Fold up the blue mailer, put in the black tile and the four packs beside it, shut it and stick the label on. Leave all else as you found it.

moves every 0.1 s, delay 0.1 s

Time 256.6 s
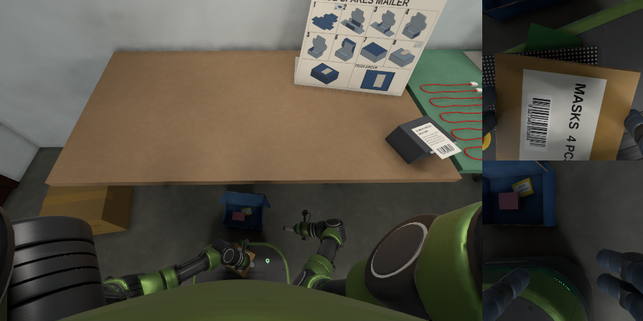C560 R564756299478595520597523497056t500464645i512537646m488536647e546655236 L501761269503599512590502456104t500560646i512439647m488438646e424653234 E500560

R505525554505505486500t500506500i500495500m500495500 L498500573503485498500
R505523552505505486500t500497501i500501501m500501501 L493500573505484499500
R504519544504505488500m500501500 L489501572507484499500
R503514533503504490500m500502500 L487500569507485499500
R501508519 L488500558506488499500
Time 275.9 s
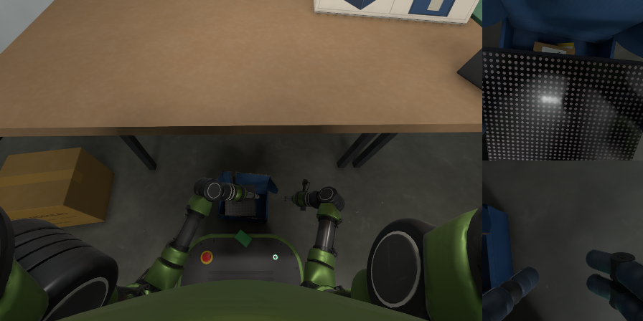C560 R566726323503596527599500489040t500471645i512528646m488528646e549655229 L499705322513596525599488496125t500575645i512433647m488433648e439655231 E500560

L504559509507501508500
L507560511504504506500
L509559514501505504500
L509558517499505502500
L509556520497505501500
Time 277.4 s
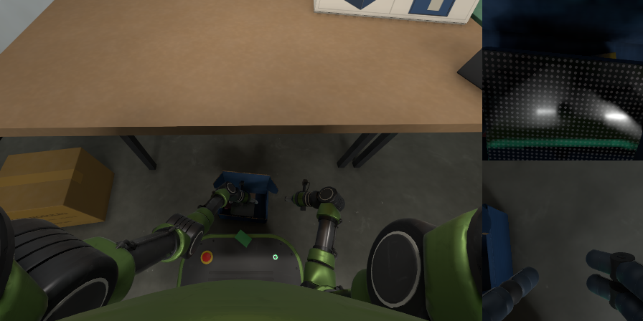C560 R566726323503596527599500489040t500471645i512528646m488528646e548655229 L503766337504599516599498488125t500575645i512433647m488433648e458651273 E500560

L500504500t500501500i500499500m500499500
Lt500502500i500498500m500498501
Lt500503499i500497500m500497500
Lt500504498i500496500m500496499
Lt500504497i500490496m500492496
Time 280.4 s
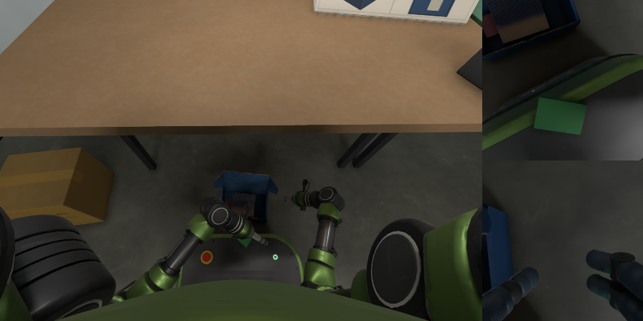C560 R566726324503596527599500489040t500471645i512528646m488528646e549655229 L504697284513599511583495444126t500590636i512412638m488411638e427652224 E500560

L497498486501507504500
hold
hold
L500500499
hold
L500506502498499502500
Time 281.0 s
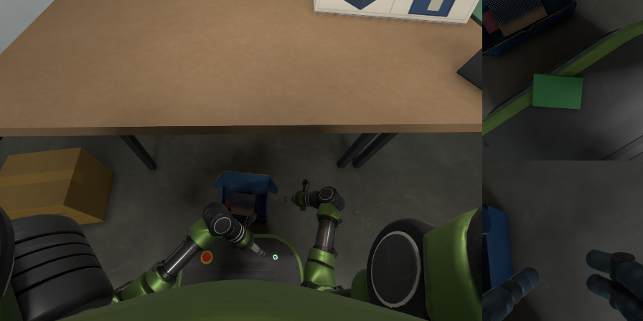C560 R566726324503596527599500489040t500471645i512528646m488528646e549655229 L503696278509599511577500437126t500590636i512412638m488411638e423651224 E500560

L499515505495499504500
L498523508493499506500
L498527509492499506500
L498525507493499505500
L499520504496499503500
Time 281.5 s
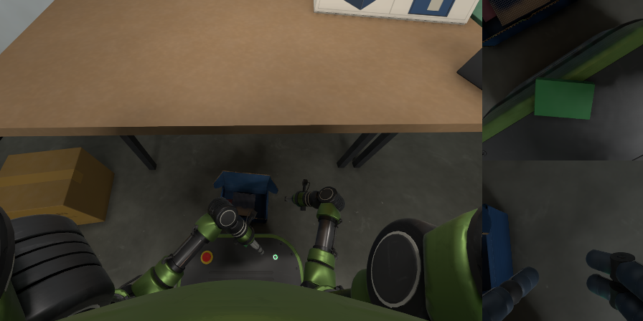C560 R566726324503596527599500489040t500471645i512528646m488528646e549655229 L502704281502600503578500438126t500590636i512412638m488411638e427653227 E500560

L500516501
L500514500
L500511500
hold
hold
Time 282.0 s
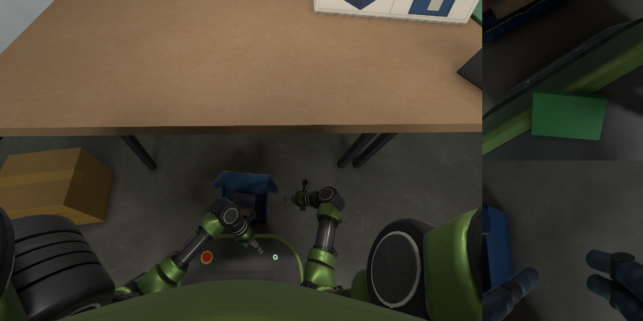C560 R566726324503596527599500489040t500471645i512528646m488528646e549655229 L502711281500600500579500438126t500590636i512412638m488411638e430653229 E500560

Lt500498501i500500501m500504502
Lt500490507i500509507m500512508
Lt500488508i500512508m500513508
Lt500489507i500514507m500513506
Lt500487504i500515504m500514503
Lt500487502i500512502m500512502
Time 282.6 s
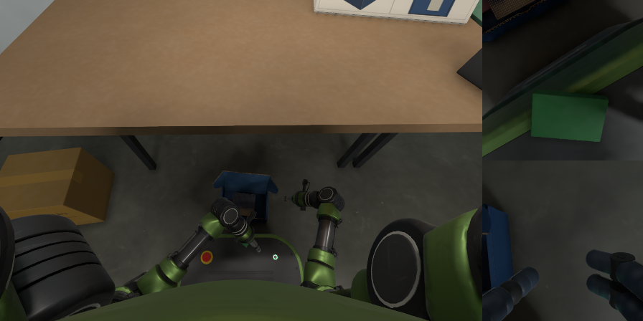C560 R566726324503596527599500489040t500471645i512528646m488528646e549655229 L502711281500600500579500438126t500579644i512422644m488423645e429653229 E500560

Lt500489501i500511501m500512501
Lt500487501i500514501m500514501
Lt500488500i500514501m500514501
Lt500488500i500513501m500514501
Lt500488500i500513501m500514501
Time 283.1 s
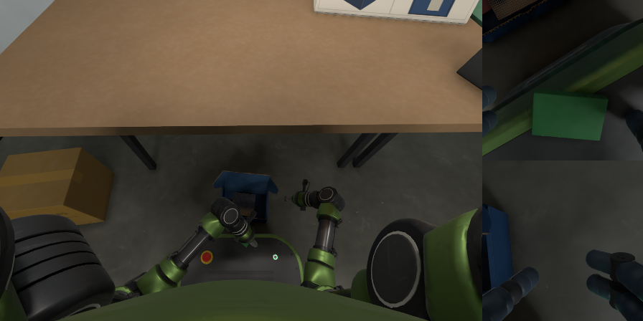C560 R566726324503596527599500489040t500471645i512528646m488528646e549655229 L502711281500600501579500438106t500561646i512439646m488439646e429653229 E500560

Lt500488500i500513500m500514500
Lt500488500i500513500m500513500
Lt500487500i500513500m500513500
Lt500487500i500513500m500513500
Lt500487500i500513500m500513500
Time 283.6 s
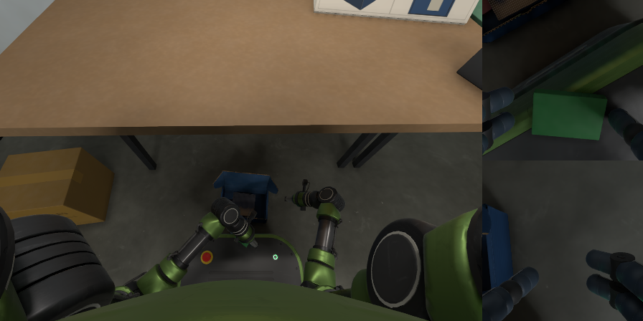C560 R566726324503596527599500489040t500471645i512528646m488528646e549655229 L502710282500600501579500438076t500546645i512453646m488453646e429653229 E500560

Lt500489500i500512500m500513500
Lt500495500i500505500m500505500
Lt500500501i500505500m500500501
Lt500496499i500502500m500502500
Lt500500501i500500501m500500501
Lt500495499i500503500m500503500
Lt500490499i500507500m500507500
Lt500487498i500510499m500510499
hold
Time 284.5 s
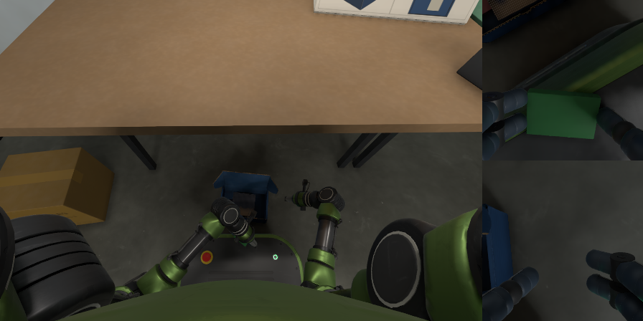C560 R566726324503596527599500489040t500471645i512528646m488528646e549655229 L502710282500600501579500438056t500536645i512463646m488463646e430653229 E500560

Lt500487498i500511499m500511499
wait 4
L499493499
L499484499
L500475500
L500474500
L500481500
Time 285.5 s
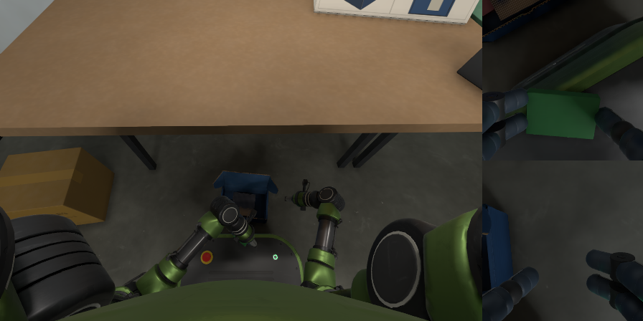C560 R566726324503596527599500489040t500471645i512528646m488528646e549655229 L502706281500600500579500438055t500536645i512464647m488464646e429653229 E500560

hold
hold
hold
L503502513500500501500
L506505528501500502500
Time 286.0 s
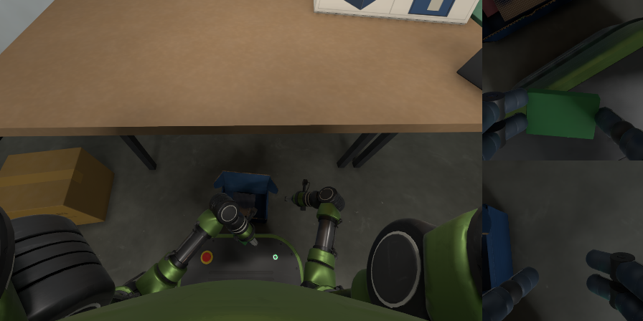C560 R566726324503596527599500489040t500471645i512528646m488528646e549655229 L502701281500600500579500438055t500536645i512464647m488464646e430653229 E500560

L507507546501499503500
L506508557502498503500
L500506562503494503500
L493504559505489502500
L486508542507481499500
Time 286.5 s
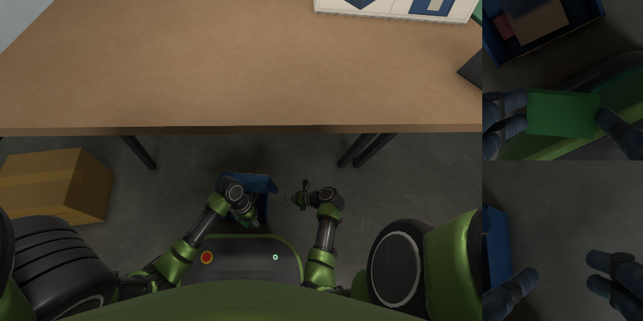C560 R566726323503596527599500489040t500471645i512528646m488528646e548655229 L504704301497600502580504441055t500536645i512464647m488464646e441656241 E500560

L485516524508474496500
L490533513509473493500
L498546513509476491500
L503557518508482492500
L504561522507487494500
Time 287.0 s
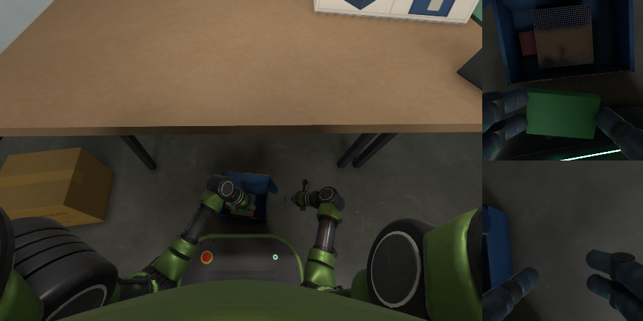C560 R566726324503596527599500489040t500471645i512528646m488528646e549655229 L500714314501599511596503471055t500536645i512464647m488464646e441656238 E500560

L504561527507491496500
L502560529506493498500
L500557528504494500500
L499553525501496501500
L500549519497498501500
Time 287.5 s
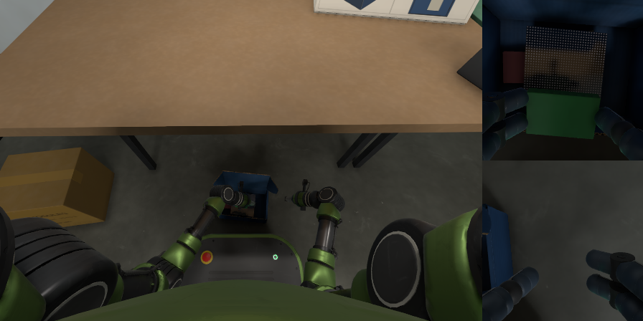C560 R566726323503596527599500489040t500471645i512528646m488528646e549655229 L502741326504598520599499486055t500536645i512464647m488464646e445656246 E500560

L501545515494499501500
L501537510494500501500
L501529506496500500500
L500522502498500500500
L500518500t500491499i500508499m500508499
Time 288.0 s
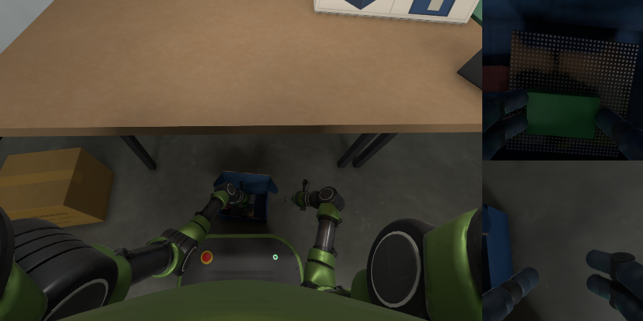C560 R566726323503596527599500489040t500471645i512528646m488528646e548655229 L502760333502599513599500488055t500536645i512464647m488464646e454654265 E500560

L500511500t500497500i500503500m500503500
Lt500501500i500499500m500499500
Lt500502500i500498500m500498501
L500503499t500503500i500497500m500496501
Lt500504500i500496500m500495501
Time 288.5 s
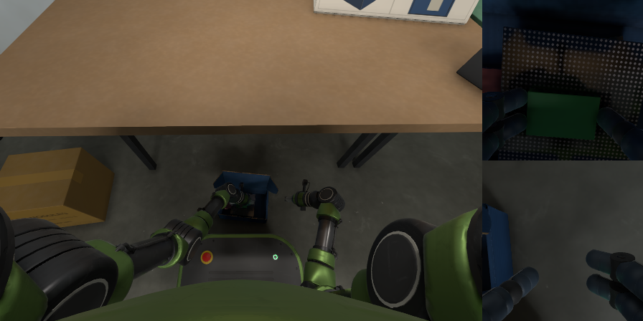C560 R566726324503596527599500489040t500471645i512528646m488528646e548655229 L502765333501599512599500488058t500538645i512462647m488463645e456652270 E500560

Lt500510500i500492500m500489501
Lt500511500m500487501
Lt500510500m500486502
Lt500505500m500485502
L498501498t500499500m500485501
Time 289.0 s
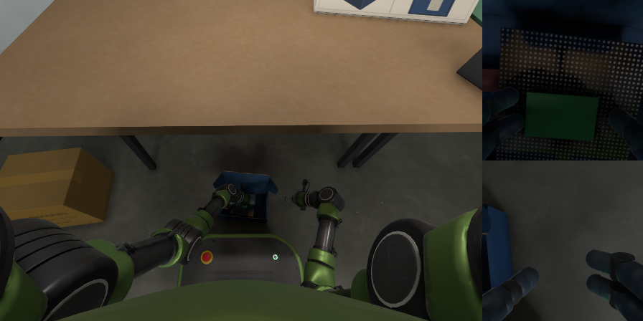C560 R566726324503596527599500489040t500471645i512528646m488528646e548655229 L502765333501599512599500489075t500549646i512455647m488459645e457652270 E500560

L498493497t500497500m500485501
R498501500 L497482495502500499500t500497500m500487500
R489508499 L495466492507500498500t500498500
R477517499499500500500 L489457487512500498500t500496500i500504500m500501500
R462529498 L473464488512500498500t500488500i500512500m500511500
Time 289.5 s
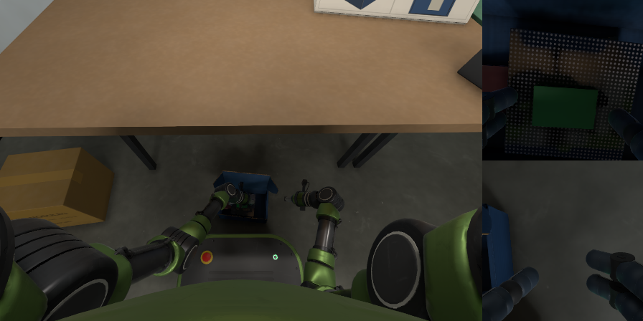C560 R565727323503596527599500489040t500471645i512528646m488528646e549655228 L502759332502599515599500488082t500548646i512454647m488444647e453654262 E500560

R451538498498500500500 L457478493509500499500t500488500i500512500m500512500
R445543497498500501500 L445493498506500499500t500488500i500512500m500511500
R445543497 L441500501504500500500t500494500i500505500m500512500
R453537497499501501500 L449503501503500500500t500495500i500505500m500512500
R463528497 L461502501t500495500i500504500m500512500
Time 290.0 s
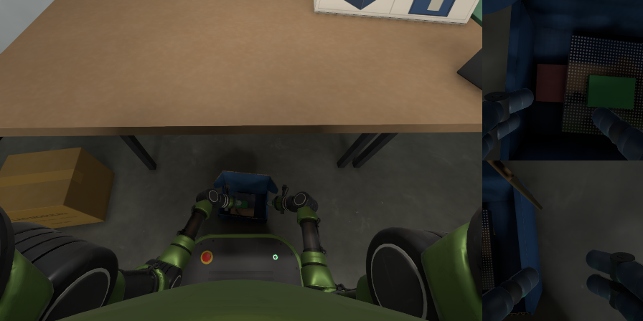C560 R545743323503597524599499489040t500471645i512528646m488528646e554655228 L484750330504596528599499488054t500533646i512468647m488458647e444656243 E500560

R478516499 L477501500t500498500i500501500m500501500
R490507499500500501500 Lt500494499i500505499m500502500
Lt500499500i500502500m500504500
hold
R500499500 Lm500505500
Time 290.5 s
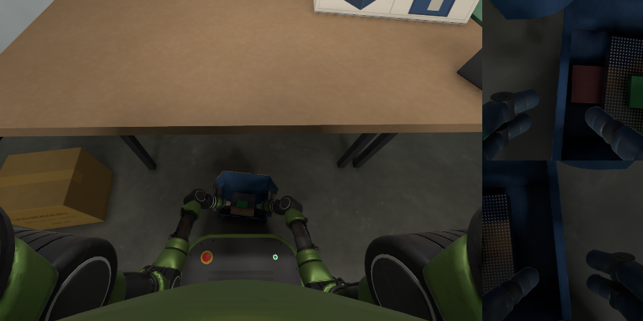C560 R535751322503597523599500488040t500471645i512528646m488528646e556655231 L473751330504596529599499488041t500528645i512473646m488467647e445656241 E500560

hold
hold
R500507501499500500500t500501500 L499507501t500499500i500501500
R500514502497500500500t500507498i500495499m500495499 L499514502t500493498i500506499m500505499
R500520503496500500500t500503500i500497500m500497500 L499520503t500496500i500504500m500504500
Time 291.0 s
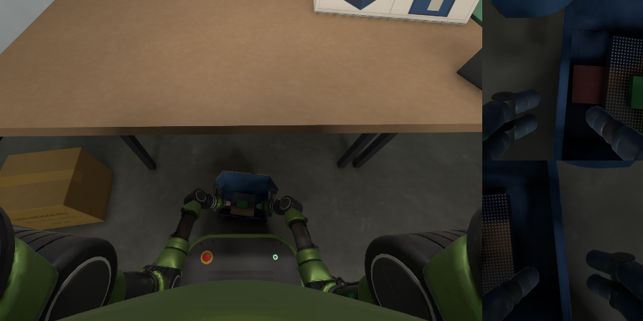C560 R535752322503597523599500488039t500472645i512528646m488527646e556655232 L473752330504596529599500488039t500528646i512473647m488472647e445656242 E500560

R500522502496500501500t500505499i500496499m500496499 L499522502t500494499i500505499m500506499
R500521502497500501500t500512497i500490498m500490498 L498522502t500487496i500510497m500511497
R500519501497500501500t500502500i500498500m500498500 L498519502t500501500i500499500m500501500
R500512501498500500500t500496501i500501501m500502501 L499512501i500497501m500497501
Rt500493502
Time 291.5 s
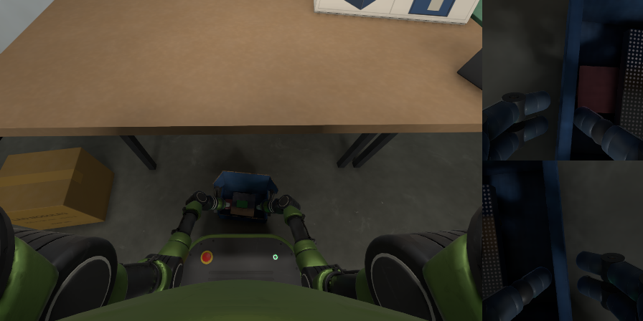C560 R535761323502599517599500488022t500481644i512520645m488520645e556656241 L472762331504596529599500488022t500519644i512480645m488480645e445656248 E500560

hold
Rt500503501i500497501m500497501 Lt500497500i500503500m500504500
Rm500496500 Lt500496500i500504500
Rt500505500i500495500m500495500 Li500504500m500505500
Rt500505500i500494500m500495500 Lt500497500i500504500m500504500
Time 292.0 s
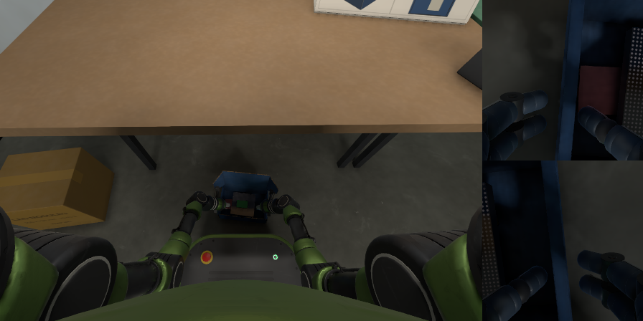C560 R535762323502599516599500488025t500479646i512520647m488520647e556656242 L473762331504596529599500488024t500521645i512480646m488480646e446656250 E500560

Rt500505500i500494500m500495500 Lt500497500i500504500m500504500
Rt500505500i500495500m500495500 Lt500497500i500504500m500504500
Rt500505500i500494500m500495500 Lt500497500i500504500m500504500
Rt500505500i500494500m500495500 Lt500497501i500504500m500504500
Rt500505500i500494500m500495500 Lt500497501i500504500m500505500
